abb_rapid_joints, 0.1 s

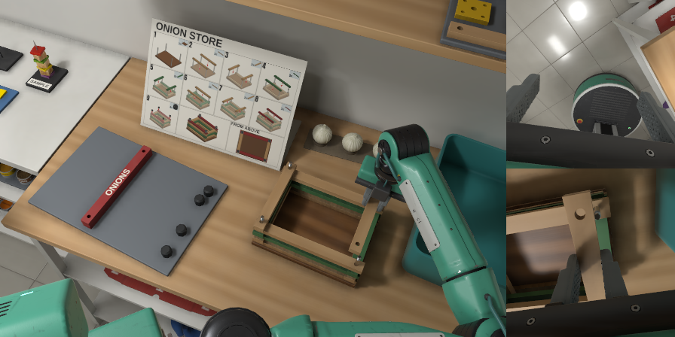R joints 100 116 -89 110 -89 100 43, 284 -670 150, 3 3 -100, -75 -66 -4, 23. L joints 100 42 -89 88 97 -98 46, 646 251 211, 0 0 -100, 0 -100 0, 110. Torso joints 614. Base. Camera -114 -180 1060, 52 -25 -81, -40 -91 2
T_ROB_R: MoveAbsJ [100.3,115.9,-88.7,110.2,-88.6,99.7,43.2], vmax, fine, tool0;
T_ROB_R: g_MoveTo 22.9;
T_ROB_L: MoveAbsJ [100.0,42.1,-89.2,87.9,97.2,-97.7,46.4], vmax, fine, tool0;
T_ROB_L: g_MoveTo 110.0;
Set_torso [614.4];
Set_base [0.0,0.0,0.0];

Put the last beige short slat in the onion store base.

T_ROB_R: MoveAbsJ [99.8,117.9,-88.5,111.2,-88.5,99.4,42.2], vmax, fine, tool0;
T_ROB_R: g_MoveTo 0.0;
T_ROB_L: MoveAbsJ [100.0,42.0,-89.2,87.8,97.2,-97.7,46.3], vmax, fine, tool0;
Set_base [0.0,-0.2,0.0];
